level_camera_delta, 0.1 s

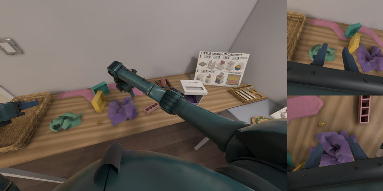R -97 428 467, 18 96 23, 74 2 -67, 63. L -456 285 247, -14 55 82, 99 0 16, 38. Base. Head -15 44. Camera 587, 0 69 72, 100 0 0

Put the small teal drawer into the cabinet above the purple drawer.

R500500500 L500500500 B525529500 E501500
